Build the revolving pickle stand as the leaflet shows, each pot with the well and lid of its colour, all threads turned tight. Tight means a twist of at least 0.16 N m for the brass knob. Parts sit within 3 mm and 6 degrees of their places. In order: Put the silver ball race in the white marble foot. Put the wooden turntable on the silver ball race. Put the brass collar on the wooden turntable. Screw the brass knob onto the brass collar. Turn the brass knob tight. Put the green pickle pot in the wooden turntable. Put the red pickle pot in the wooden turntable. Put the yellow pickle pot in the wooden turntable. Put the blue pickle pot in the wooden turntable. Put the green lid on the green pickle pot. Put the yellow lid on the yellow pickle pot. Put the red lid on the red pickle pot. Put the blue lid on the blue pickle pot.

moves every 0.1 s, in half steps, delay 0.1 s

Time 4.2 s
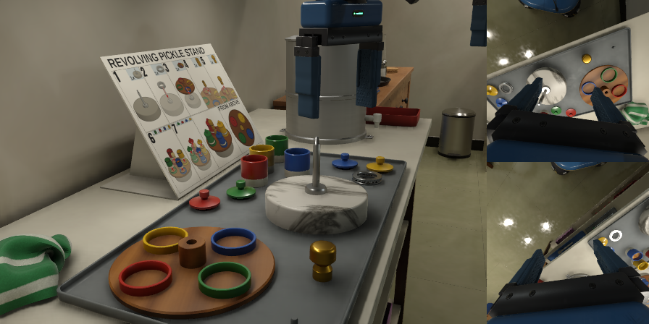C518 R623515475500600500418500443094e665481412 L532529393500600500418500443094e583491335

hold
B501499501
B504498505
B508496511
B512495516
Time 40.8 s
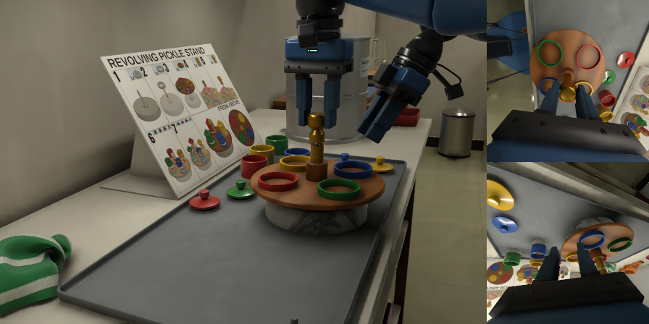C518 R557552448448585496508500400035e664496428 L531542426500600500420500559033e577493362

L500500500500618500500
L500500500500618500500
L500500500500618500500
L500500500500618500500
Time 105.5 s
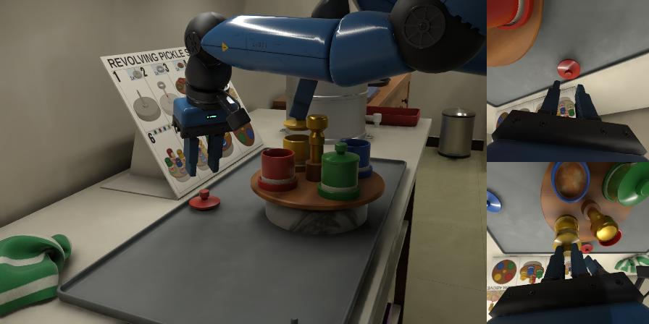C518 R524542443471596506479500402016e615517436 L482563437487596526411500455031e553503371

hold
R500500500
hold
hold
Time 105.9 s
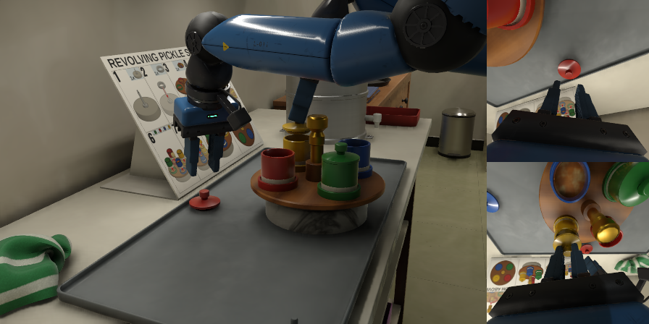C518 R524543443471596506479500402016e615517436 L483563437487596526411500455031e553503372

R502508500 L500516502
R502518502 L500532502
R502522502 L500542502
R502518500 L500542500
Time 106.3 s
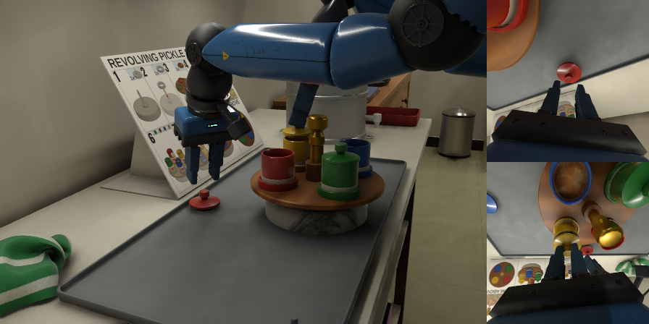C518 R524545444471596506479500402016e616517436 L483568437487596526411500455031e552502372

R500510500 L500534500
R500502500 L500522498
L500510498
hold
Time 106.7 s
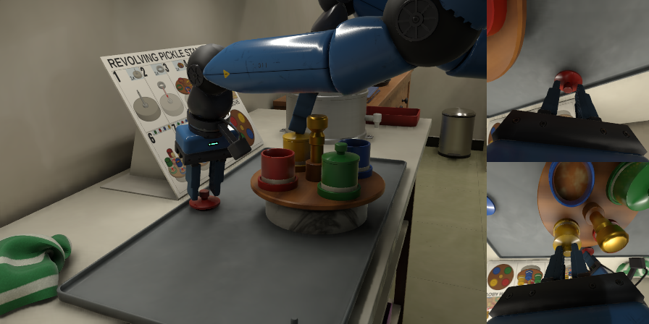C518 R524547444471596506479500402016e617518436 L483574437487596526411500455031e551501373

L502500500
hold
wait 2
R500500500500500500514 L500500500500500500477
hold
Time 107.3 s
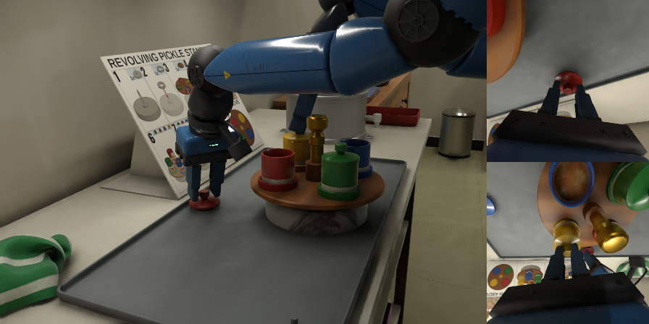C518 R524547444471596506479500402016e617518436 L483574437487596526411500455031e551501373

hold
hold
hold
hold
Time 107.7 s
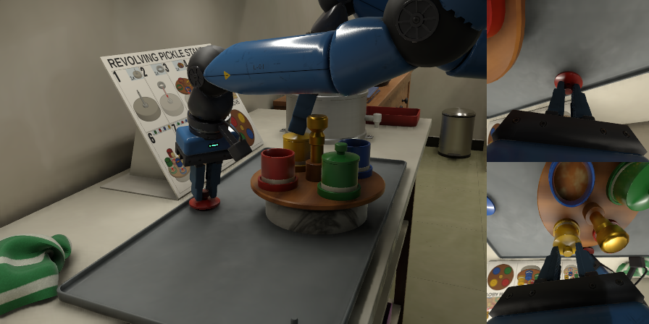C518 R524547444471596506479500402030e617518436 L483575437487596526411500455017e551501373

R504492501 L500488500
R513478504 L502468502
R535478516 L515444504
R563492534 L533424504
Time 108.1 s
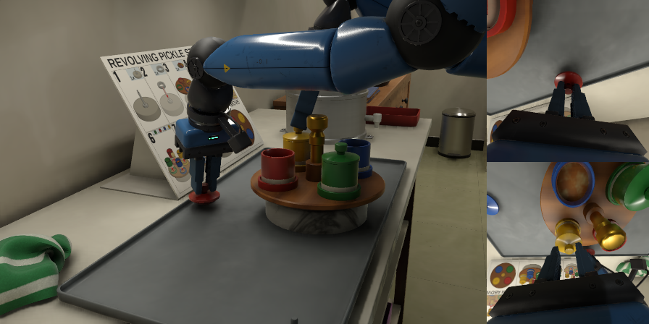C518 R526544445471595506479500402030e617518436 L483570437487596526411500455017e552502372

R580510555 L549416500
R586522573 L559416490
R579530584 L565422479
R569536592 L567428466
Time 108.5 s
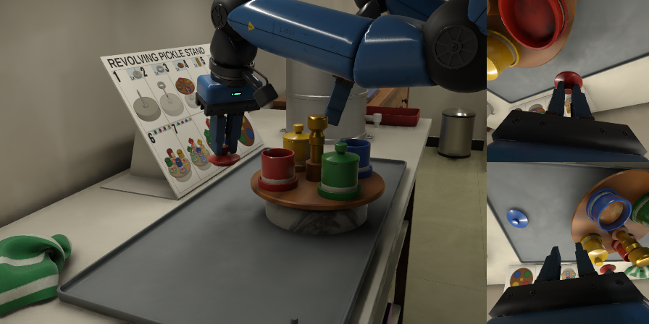C518 R544547458471595506479500402030e631520437 L494552436486595527411499455017e560508369

R551542597 L567436454
R537544599 L570446445
R525544587 L562472449
R514542569 L548508461
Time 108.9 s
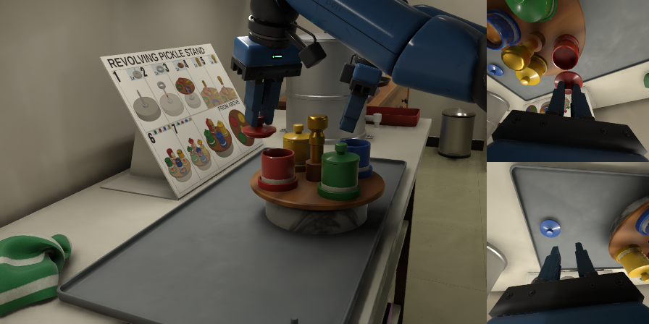C518 R554556479471596506479500402030e638521437 L509539426486595527411500455017e570514361

R505532544 L530526477
R499518520 L512520490
R497508507 L504508497
hold
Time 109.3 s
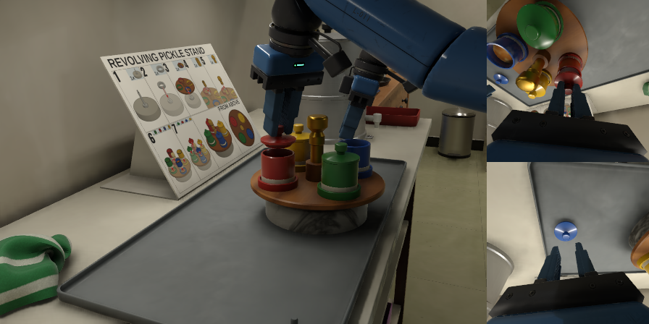C518 R555562487471596506479500402030e637521438 L515542421487596526411500455017e576517356

L500500500
hold
hold
R500516498 L500510500
R500534498 L500518498
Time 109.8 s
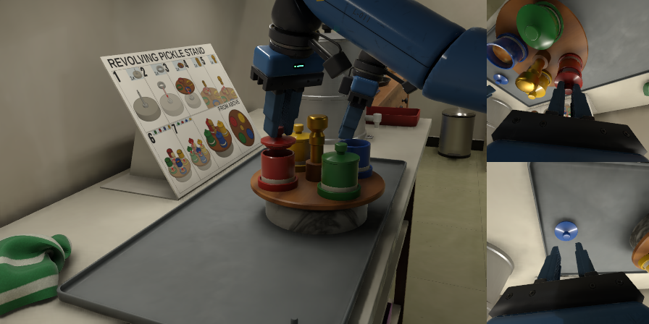C518 R555563487471595506479500402030e637521438 L515543421487595526411500455017e576517356

R502542500 L500520498
R502542500 L500518500
R500534500 L500510500
R500524500
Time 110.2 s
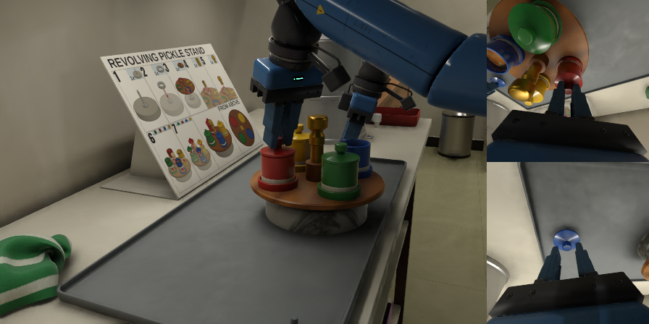C518 R555572487471596506479500402030e638521437 L514547421487596526411500455017e577517354

hold
hold
R500500500
hold
R500500500500500500477 L500500500500502500514
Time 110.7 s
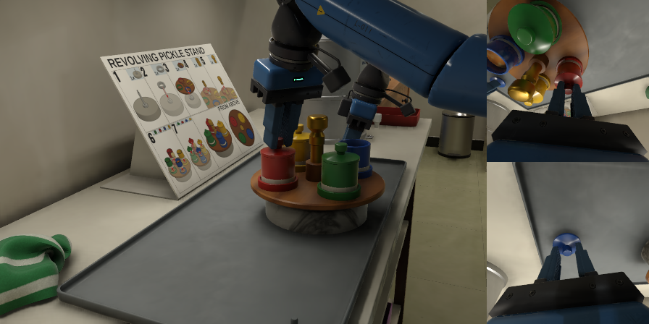C518 R555574487471596506479500402030e638521437 L514547421487596526411500455017e577518354

hold
hold
hold
hold
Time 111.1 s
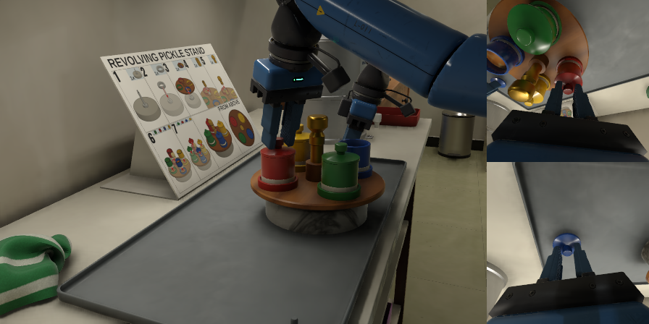C518 R555574487471596506479500402018e638521437 L514547421487596527410500456030e577518354

hold
R502496498 L500496500
R502480498 L497482494
R503460493 L491468483500498500500
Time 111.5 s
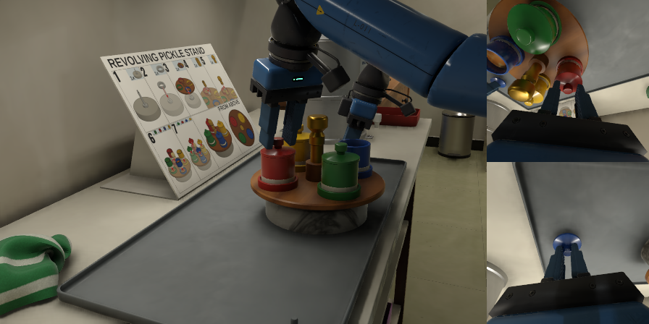C518 R555573487471596506479500402016e638521437 L514547421487596526410500456031e577517354

R506440475 L472464456500496500500
R510430452 L453468429500492500500
R508432430 L442474409500490500500
R502438416 L436480397500490500500
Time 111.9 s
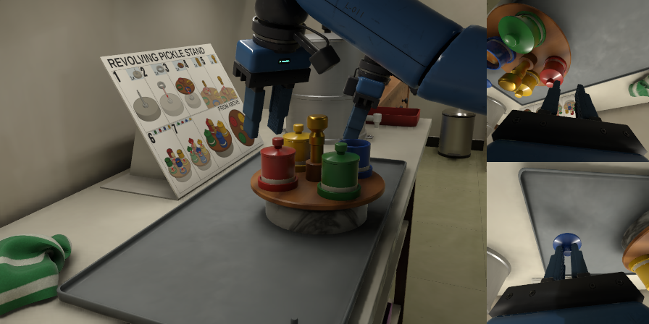C518 R557560479471595507479501402016e640521436 L507539410486595526412500452031e575517353

R493444410 L434484398498488500500
R484450407 L437488403498488500500
R478456408 L448492420
R474460407498500500500 L461494440500496500500
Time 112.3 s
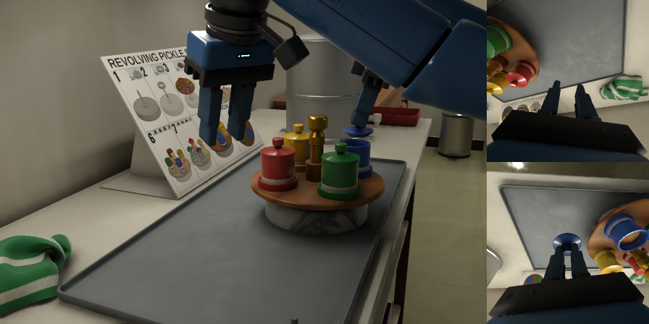C518 R556550462471595507479501402016e644521434 L494536390484595525416500446031e569516348

R470464406 L478496465
R468470406 L489498486
R474484417
R481496434
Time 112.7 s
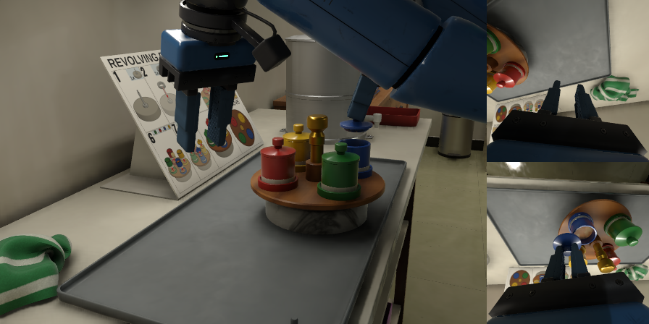C518 R549541440471595507479501402016e638521435 L489536381484595525417500445031e566516346

R490504463
R496506487
hold
hold
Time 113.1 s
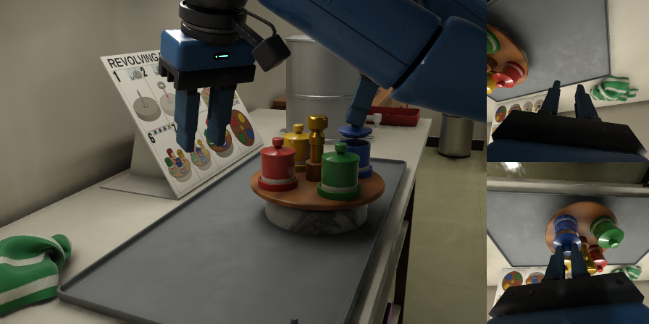C518 R547542433471596506479500402016e635521435 L489536381484595525417500444031e566516346

hold
hold
R500510500
R502520500
R502520500
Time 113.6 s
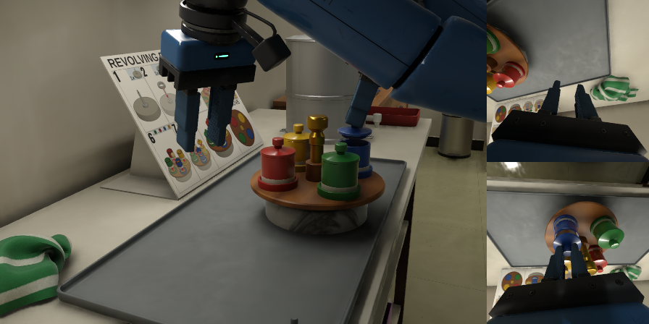C518 R547543433471596506479500402016e636521435 L489536381484595525417500444031e566516346

R500518500
hold
hold
R502500500
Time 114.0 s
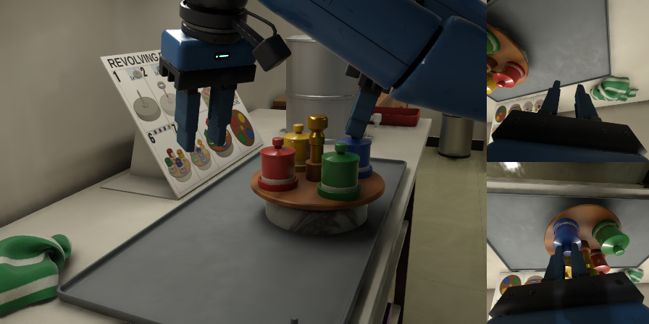C518 R547547433471596506479500402016e637521435 L489536382484595525417500444031e566516346

hold
hold
hold
R500500500500500500514
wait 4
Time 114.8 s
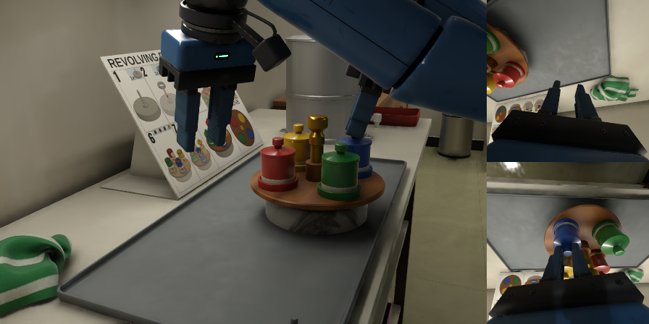C518 R547547433471596506479500402027e638521435 L489536382484595525417500444031e566516346

hold
R505490503
R511474506
R528466522
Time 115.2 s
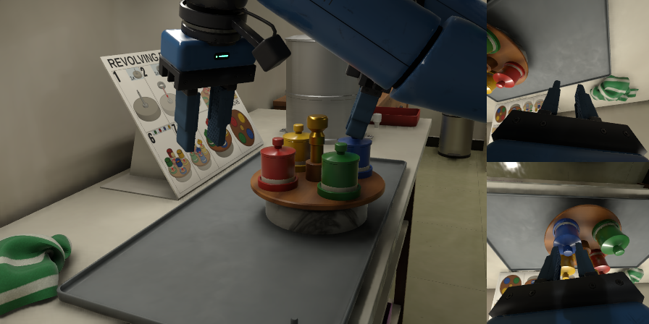C518 R547547433471596506479500402030e638521435 L489536382484595525417500444031e566516346

R551466548
R563472574
R563478597 L502498500
R555484610
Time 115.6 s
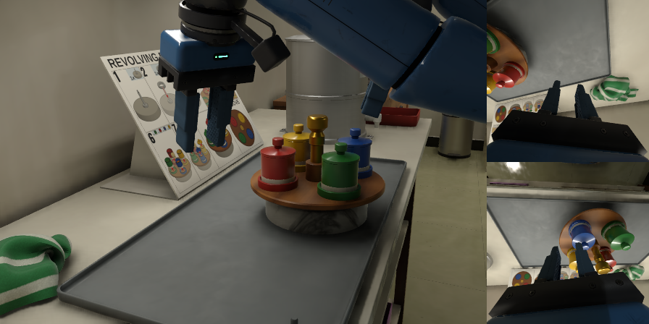C518 R555540440471595506479500402030e644521435 L488536381484595525417500444031e566516346

R546488612
R536490601
R526492583
R518496556
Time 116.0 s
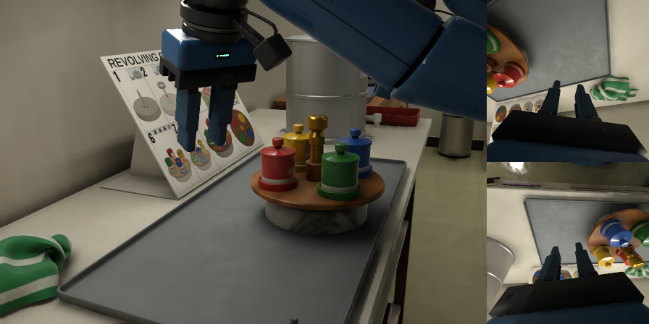C518 R567536466471595505479499402030e646521432 L489536381484595525417500444031e566516346

R511498529
R506498511
hold
hold
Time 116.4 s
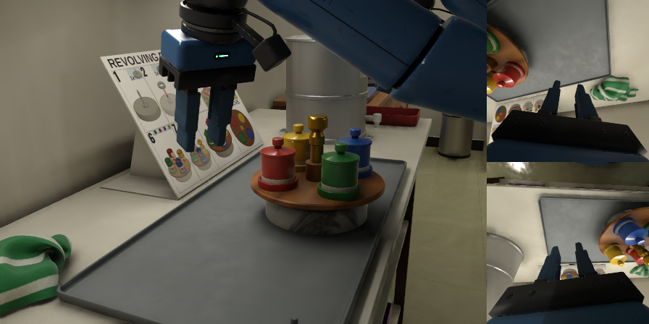C518 R570536474471595506479500402030e644521433 L489536381484595525417500444031e566516346

R498500500
hold
hold
hold
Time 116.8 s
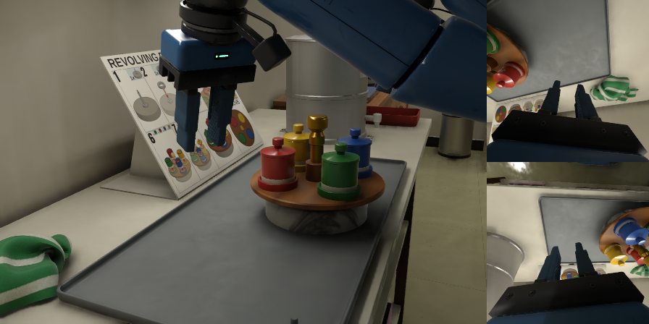C518 R570536474471595506479500402030e644521433 L489536381484595525417500444031e566516346

hold
hold
hold
hold
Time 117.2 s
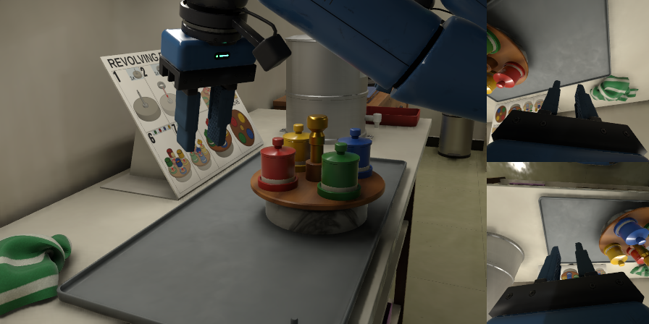C518 R570536474471595506479500402030e644521433 L489536381484595525417500444031e566516346

hold
hold
hold
hold
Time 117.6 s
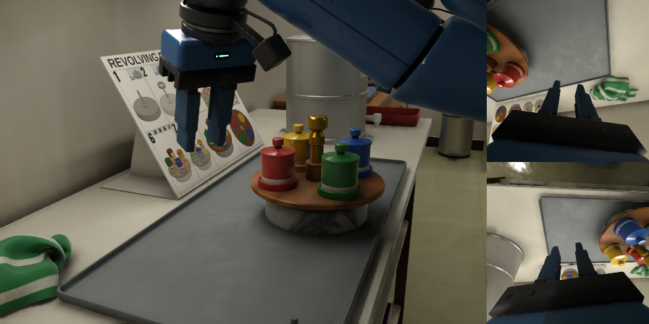C518 R570536474471595506479500402030e644521433 L489536381484595525417500444031e566516346

done
